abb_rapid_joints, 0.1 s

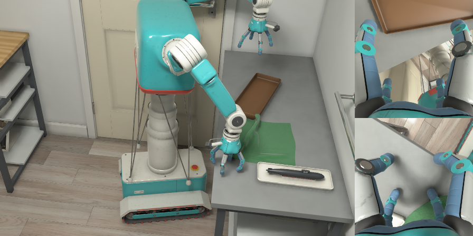R joints 25 130 -74 123 -78 38 124, 177 -601 19, -7 -9 -99, 50 86 -12, 79, tips 0 -47 123, 47 0 123, 0 46 123, -46 0 123. L joints 112 17 -69 75 -74 97 -7, 413 -69 235, 0 0 -100, 0 -100 0, 126, tips 0 73 123, 73 0 123, 0 -73 123, -73 0 123. Torso joints 333. Base. Camera -180 -1727 1114, 12 79 -60, 99 -13 2
T_ROB_R: MoveAbsJ [24.9,129.6,-73.6,122.7,-78.4,37.9,123.5], vmax, fine, tool0;
T_ROB_R: g_MoveTo 78.7;
T_ROB_R: Set_thumb [0.0,-46.5,123.1];
T_ROB_R: Set_index [46.8,0.0,123.1];
T_ROB_R: Set_middle [0.0,45.5,123.3];
T_ROB_R: Set_ring [-46.1,0.0,123.3];
T_ROB_L: MoveAbsJ [112.4,17.1,-69.4,74.6,-74.2,96.8,-7.2], vmax, fine, tool0;
T_ROB_L: g_MoveTo 126.1;
T_ROB_L: Set_thumb [0.0,72.7,123.1];
T_ROB_L: Set_index [72.8,0.0,123.1];
T_ROB_L: Set_middle [0.0,-72.8,123.1];
T_ROB_L: Set_ring [-72.8,0.0,123.1];
Set_torso [333.3];
Set_base [0.0,0.0,0.0];

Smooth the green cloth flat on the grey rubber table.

T_ROB_R: MoveAbsJ [25.4,130.9,-73.6,123.5,-77.6,38.0,122.8], vmax, fine, tool0;
T_ROB_R: g_MoveTo 79.2;
T_ROB_R: Set_thumb [0.0,-46.2,123.1];
T_ROB_R: Set_index [47.2,0.0,123.8];
T_ROB_R: Set_middle [0.0,46.2,122.7];
T_ROB_R: Set_ring [-46.5,0.0,123.3];
T_ROB_L: MoveAbsJ [112.3,17.2,-69.4,74.7,-74.2,96.8,-7.2], vmax, fine, tool0;
